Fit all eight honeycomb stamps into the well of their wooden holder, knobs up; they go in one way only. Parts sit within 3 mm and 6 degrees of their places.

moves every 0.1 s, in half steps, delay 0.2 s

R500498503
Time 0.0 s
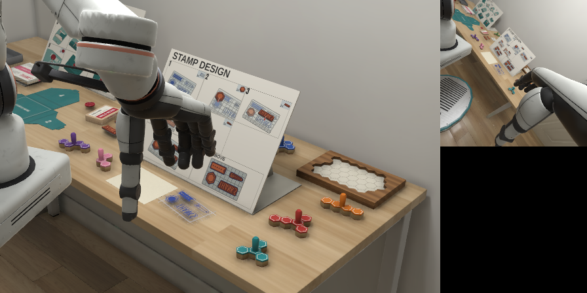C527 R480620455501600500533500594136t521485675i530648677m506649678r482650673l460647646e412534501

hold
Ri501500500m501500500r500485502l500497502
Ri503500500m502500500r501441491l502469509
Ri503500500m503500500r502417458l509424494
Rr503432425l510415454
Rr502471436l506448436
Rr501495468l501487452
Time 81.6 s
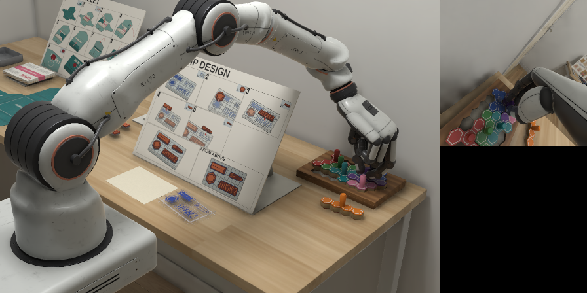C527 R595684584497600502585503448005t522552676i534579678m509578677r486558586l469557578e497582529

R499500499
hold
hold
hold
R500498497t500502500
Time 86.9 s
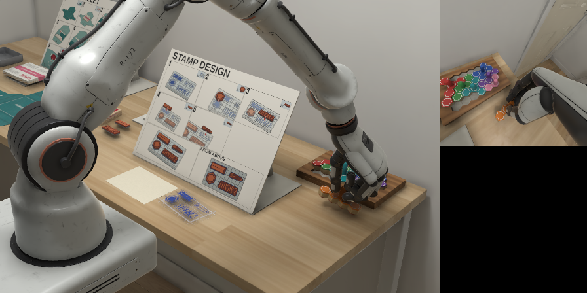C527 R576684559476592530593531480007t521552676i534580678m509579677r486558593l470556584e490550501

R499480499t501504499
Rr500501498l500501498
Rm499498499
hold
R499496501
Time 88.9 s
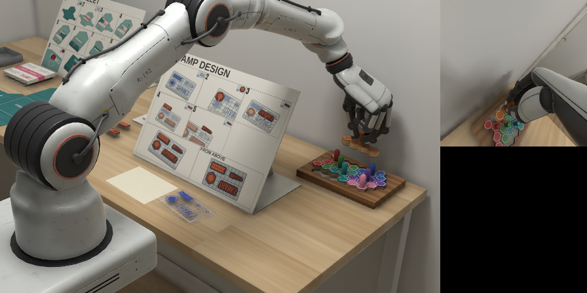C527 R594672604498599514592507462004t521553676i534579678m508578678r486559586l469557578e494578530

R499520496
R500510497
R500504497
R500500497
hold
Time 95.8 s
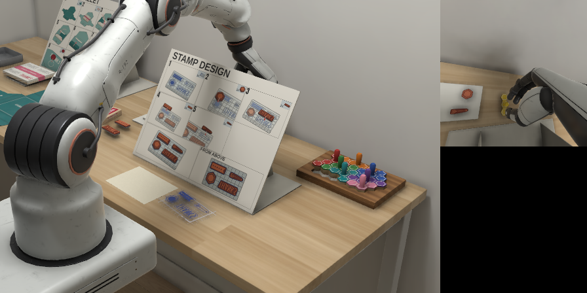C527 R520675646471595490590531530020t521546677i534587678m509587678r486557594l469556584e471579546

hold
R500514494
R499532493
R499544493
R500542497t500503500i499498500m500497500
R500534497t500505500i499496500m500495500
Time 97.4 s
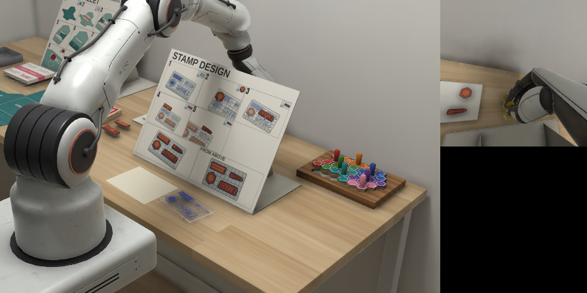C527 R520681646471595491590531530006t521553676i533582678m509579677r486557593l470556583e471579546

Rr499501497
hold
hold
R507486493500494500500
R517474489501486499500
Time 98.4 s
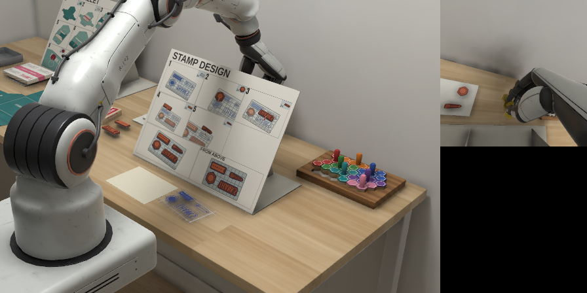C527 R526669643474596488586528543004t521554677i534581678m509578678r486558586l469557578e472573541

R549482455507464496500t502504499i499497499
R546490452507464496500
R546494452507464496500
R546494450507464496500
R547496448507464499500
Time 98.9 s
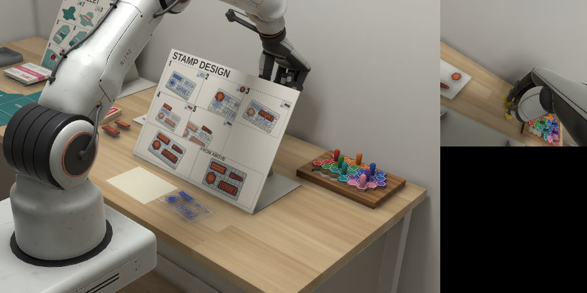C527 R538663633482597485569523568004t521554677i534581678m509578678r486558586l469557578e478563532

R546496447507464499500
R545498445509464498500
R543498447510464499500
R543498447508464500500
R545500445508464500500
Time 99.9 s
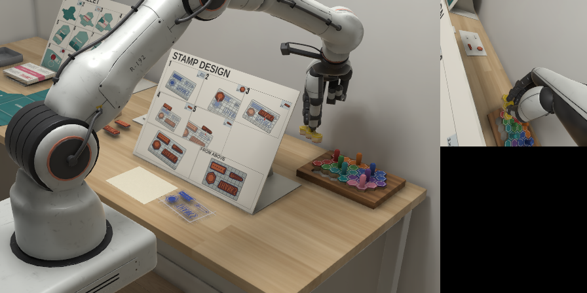C527 R564663605497600494505507600004t522553677i534581678m509578678r486558586l469557578e494562515

R529536460507476505500
R515556475503486503500
R503558489
R499546496500498500500
R497528500
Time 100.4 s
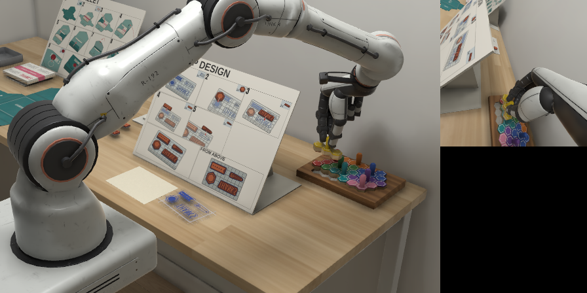C527 R573670594496600501480498598004t522553677i534581678m509577678r486558586l469556578e505573512

R497516500
R497506500
R497502497
hold
R499498499
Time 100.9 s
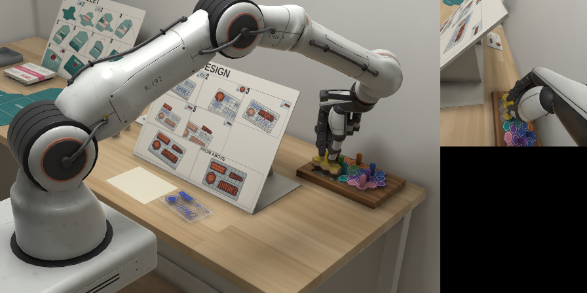C527 R573678594496600501479498598004t522553677i534581678m509577678r486558586l469556578e506577513

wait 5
R497498500
hold
hold
hold
R494498497499496496500
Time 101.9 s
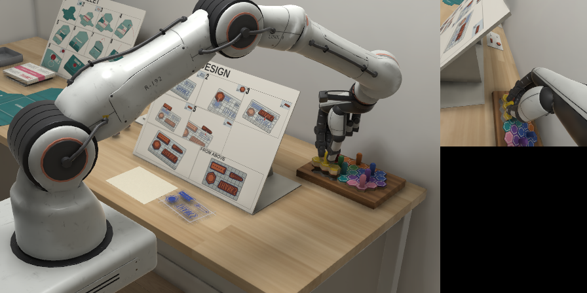C527 R573678594496600501479498598004t522553677i534581678m509577678r486558586l469556578e506577513

R493500495496494493500
R493500498497496494500
R496502498
R499508499
R499514499
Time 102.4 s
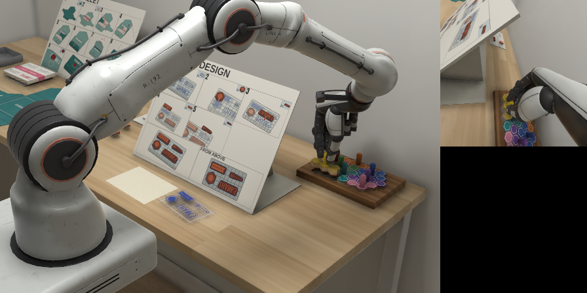C527 R572679594499600499476501597004t522553677i534581678m509577678r486558586l469556578e505575513

R500514500
R501508499
R501506499
R499508499
R499508499
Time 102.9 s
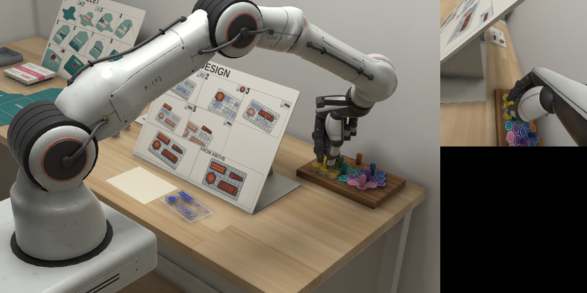C527 R573682594499600499476501597004t522553677i534581678m509577678r486558586l469556578e506577513

R499506499
R499504499
Rt500503499
hold
hold
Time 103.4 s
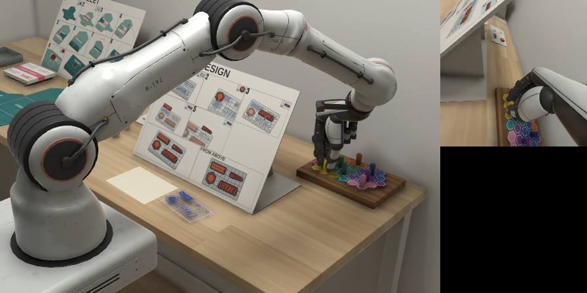C527 R573684594499600499476501597005t521553677i534581679m509577678r486558586l469556578e507578514

Rt500502500i499498500
Rt500501500i500501500m500501500
R499500499t500499500
Rt500498500i500502500m500502500
Rt500497500i500502500m500503500
Rt500497500i500503500m500503500
Rm500504500r500500501
Ri500500499m500504500r500500503l500500502
Ri500499500r500499504l501498504
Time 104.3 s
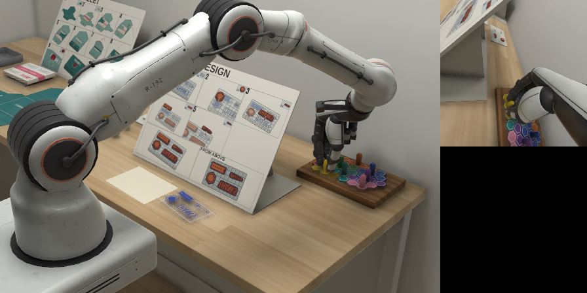C527 R573684594499600499476501597012t521550677i534585678m509581678r486558586l469556578e507578514

Rm500501500r500499504
R499488499r500500503l501500502
R499474499r500500503l500500502
R499454499
R497438497l500500502
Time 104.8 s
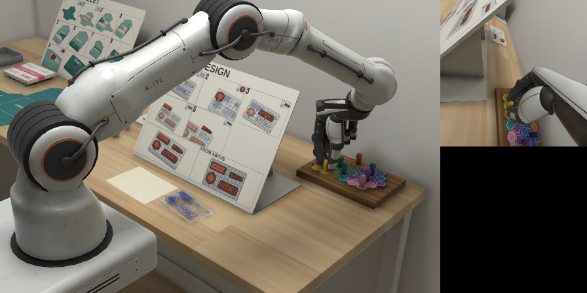C527 R573683594499600499476501597014t521549677i534584678m509584678r486557592l470555582e506578514

R499420499t500495500i500504500m500504500
R499406499t500489500i500510500m500510500
R500408500t500485500i500515500m500515500
R500422500t500483500i500517500m500517500
R499442501t500487500i500513500m500513500
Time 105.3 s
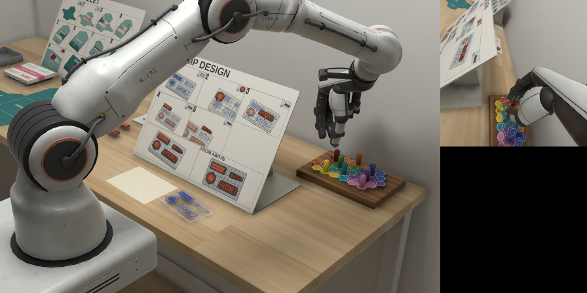C527 R573663594500600500476500597028t521542677i534591678m509591678r486557594l469555585e503570511

R499462499
R499478499
hold
hold
hold
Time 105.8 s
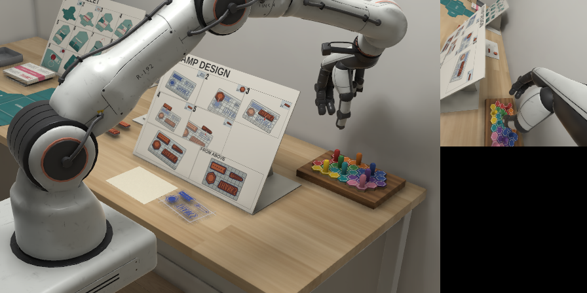C527 R573652594500600499476501597059t521526677i534607678m509607678r486557594l469555585e501566510

hold
hold
hold
hold
hold
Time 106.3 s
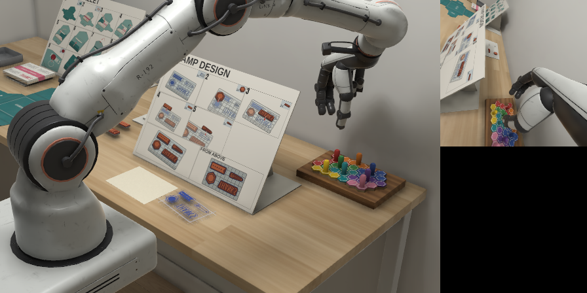C527 R573652594499600499476501597059t521526677i534607678m509607678r486557594l469555585e501566510

hold
hold
hold
hold
hold
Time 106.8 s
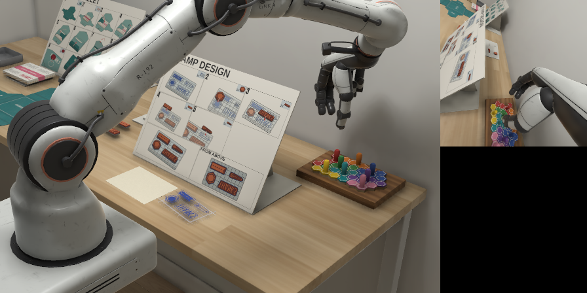C527 R573652594499600499476501597059t521526677i534607678m509607678r486557594l469555585e501566510

done
